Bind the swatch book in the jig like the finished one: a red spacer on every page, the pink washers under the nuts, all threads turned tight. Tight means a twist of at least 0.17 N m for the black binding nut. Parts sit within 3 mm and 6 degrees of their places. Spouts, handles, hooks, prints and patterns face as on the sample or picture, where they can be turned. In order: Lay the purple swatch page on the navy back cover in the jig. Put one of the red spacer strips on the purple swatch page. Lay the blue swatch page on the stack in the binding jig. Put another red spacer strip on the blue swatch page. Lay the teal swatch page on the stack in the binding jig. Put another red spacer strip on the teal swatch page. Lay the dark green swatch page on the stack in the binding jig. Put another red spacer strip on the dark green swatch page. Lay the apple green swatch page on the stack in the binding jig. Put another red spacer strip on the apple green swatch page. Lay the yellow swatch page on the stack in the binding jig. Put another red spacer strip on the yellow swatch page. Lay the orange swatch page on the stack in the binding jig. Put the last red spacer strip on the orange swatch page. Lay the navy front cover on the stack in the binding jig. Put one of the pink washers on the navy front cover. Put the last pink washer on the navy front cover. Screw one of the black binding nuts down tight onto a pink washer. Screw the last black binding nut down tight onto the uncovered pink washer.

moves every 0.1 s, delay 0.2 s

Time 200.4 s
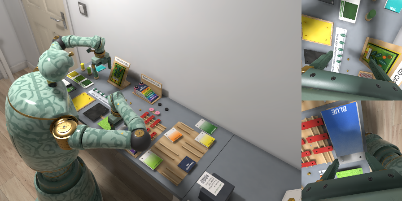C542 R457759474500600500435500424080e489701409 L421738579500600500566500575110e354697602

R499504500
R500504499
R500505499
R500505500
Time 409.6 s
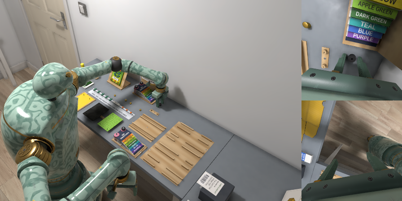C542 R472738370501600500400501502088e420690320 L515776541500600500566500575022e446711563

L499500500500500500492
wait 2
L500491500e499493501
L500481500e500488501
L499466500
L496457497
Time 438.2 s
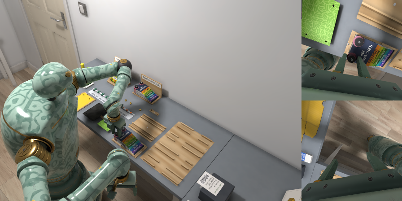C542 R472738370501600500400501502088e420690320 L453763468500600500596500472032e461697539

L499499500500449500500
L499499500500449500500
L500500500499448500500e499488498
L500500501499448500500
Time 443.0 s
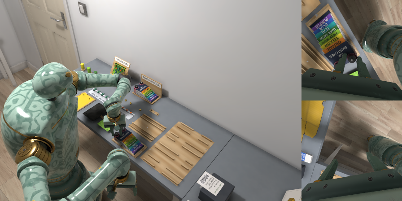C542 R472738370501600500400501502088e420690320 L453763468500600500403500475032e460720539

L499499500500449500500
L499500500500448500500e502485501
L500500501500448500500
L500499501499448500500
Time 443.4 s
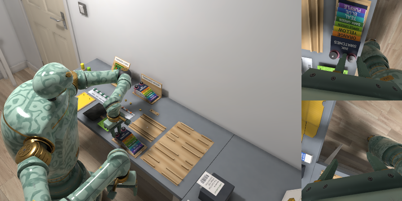C542 R472738370501600500400501502088e420690320 L453763468500600500457500410032e461713540

L500499500499449500500
L499499500500449500500
L499499500500449500500
L500499500500449500500e501487499
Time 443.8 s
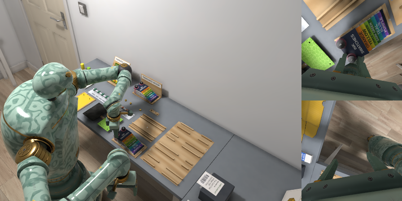C542 R472738370501600500400501502088e420690320 L453763468500600500532500405032e461705540

L500500500499448500500
L499500500499448500500
L499499500500449500500
L499499500500449500500
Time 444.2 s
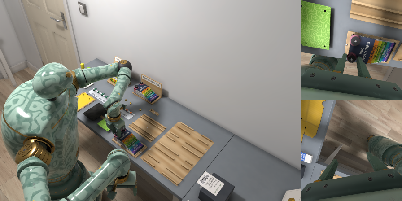C542 R472738371501600500400501502088e420690320 L453763468500600500584500446032e461699540

L500499500500448500500
L500499500499449500500
L499499500499449500500
L499500500500448500500e499486497
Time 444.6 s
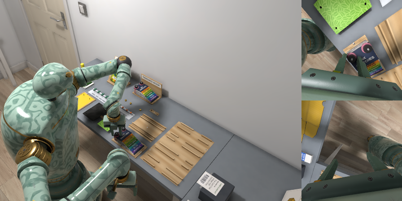C542 R472738370501600500400501502088e420690320 L453763468500600500598500520032e461691538

L499500500500449500500
L500499500499452500500
L500499500499469500500
hold
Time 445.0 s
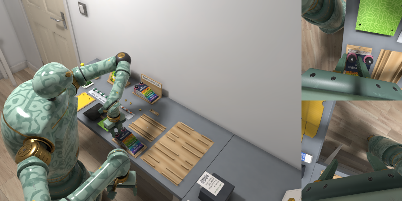C542 R472738370501600500400500502088e420690320 L453763468501600500557500582032e460685537

hold
hold
L499500501500500500481
hold
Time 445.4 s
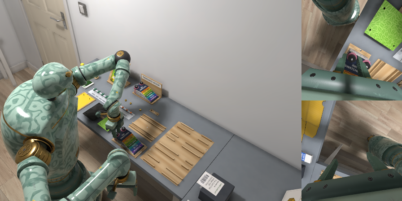C542 R472738370501600500400501502088e420690320 L453763468500600500541500591032e460684537

L499500500
hold
L499500500500512500500
L499500500500534500500
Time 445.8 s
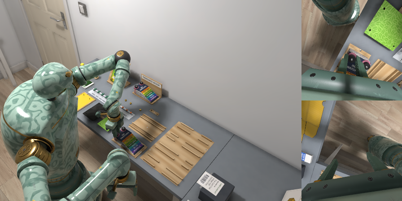C542 R472738371501600500400501502088e420690320 L453763468500600500541500591022e460684537

L500500500501549500500
L500500500501553500500e503520504
L500500500501553500500
L500500500501554500500
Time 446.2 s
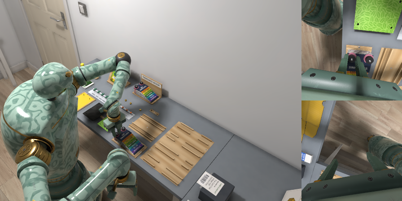C542 R472738370501600500400501502088e420690320 L453763468500600500587500550022e461690538

L500500500501554500500
L500500500500554500500
L500500500500554500500
L500500500501554500500
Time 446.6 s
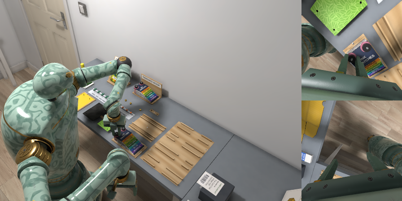C542 R472738371501600500400501502088e420690320 L453763468500600499593500463022e461697540

L500500500501554500500
L500500500501554500500e499519501
L500500500501554500500
L500500500501555500500
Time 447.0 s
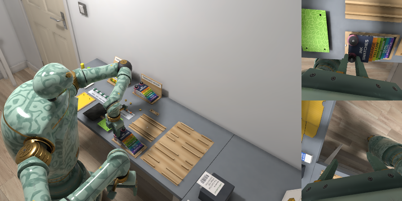C542 R472738370501600500400501502088e420690320 L453763468500600500547500412022e461704540

L500500500500555500500
L500500500501554500500
L500500500501554500500e499519498
L500500500501554500500
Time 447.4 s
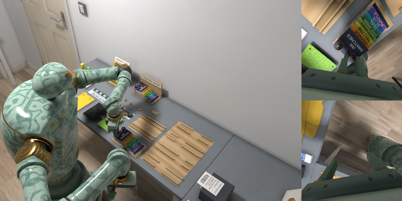C542 R472738370500600500400500502088e420690320 L452763468500600500468500405022e461711541

L500500500501554500500
L500500499500554500500
L500500499500546500500e497517497
L500500500500532500500
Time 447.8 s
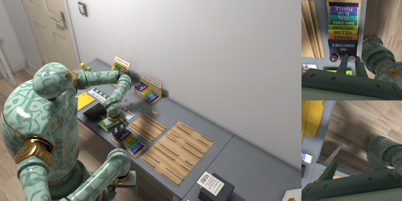C542 R472738371501600500400501502088e420690320 L452763468500600500410500457022e460719540

L500500500500523500500
L500500500500519499500
L500500500500518499500
L500500500500519500500
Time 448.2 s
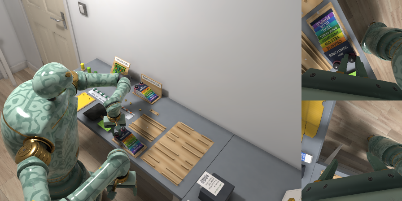C542 R472738371501600500400501502088e420690320 L453763468500600500400500497022e459723539

L500500500501515500500
hold
L500500499500502500500
hold
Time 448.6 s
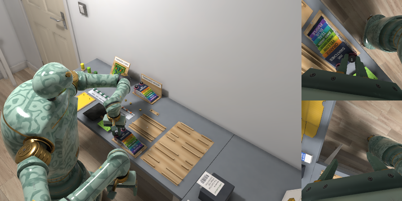C542 R472738370501600500400501502088e420690320 L453763468500600500401500513022e459725539

hold
L500500500
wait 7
L500500500500500500512
hold
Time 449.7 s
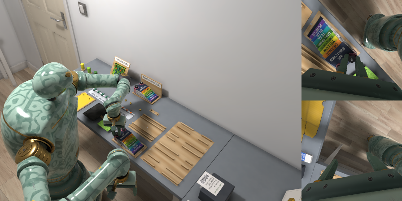C542 R472738370501600500400501502088e420690320 L453763468500600500401500514022e459725539

hold
hold
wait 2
L499491500
L499481500500499500504
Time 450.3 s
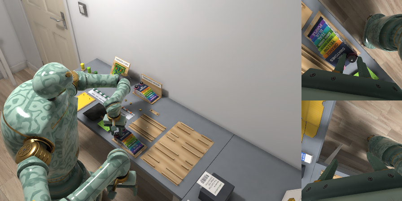C542 R472738370501600500400501502088e420690320 L453763468500600500401500514034e459725539

L497469504500497500500
L493460510500493500510
L488462519500488500500
L485469525500484500510
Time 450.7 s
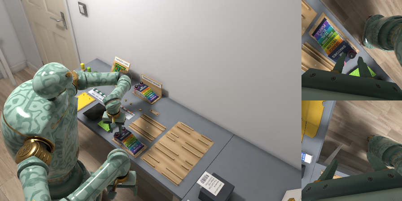C542 R472738370501600500400500502088e420690320 L452754470500600500401500511048e461712541

L483473528500482500500
L483475528500482501509
L483476528500482501500
L484477527500483501503
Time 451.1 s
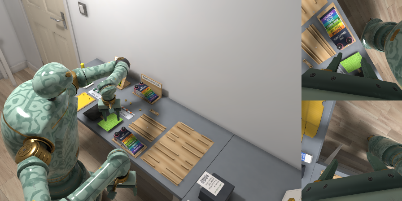C542 R472738371500600500400500502088e420690320 L446740480501600500401501488067e455698552

L488482520501487500500
L493488512501492501500
L497494506501496501500
hold
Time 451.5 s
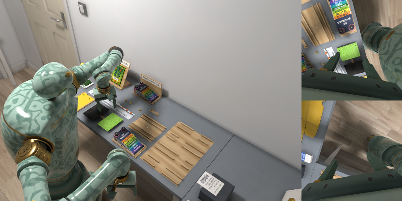C542 R472738371501600500400501502088e420690320 L440731490500600500406500466070e447690561

hold
L500499500
hold
hold
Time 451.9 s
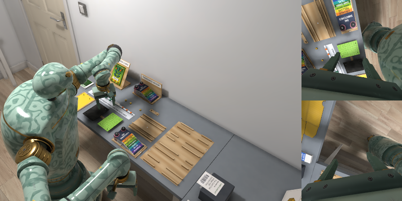C542 R472738370501600500400501502088e420690320 L440731491500600500406500465070e446689561

hold
hold
hold
hold
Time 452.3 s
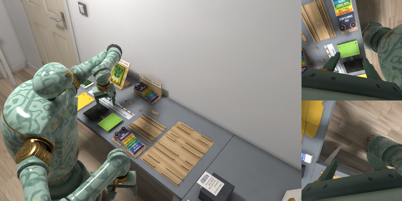C542 R472738371501600500400501502088e420690320 L440731491500600500406500465070e446689561

hold
hold
hold
hold
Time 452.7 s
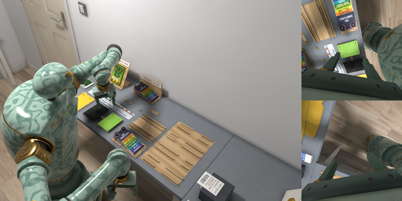C542 R472738370501600500400501502088e420690320 L440731491500600500406500465070e446689561

done
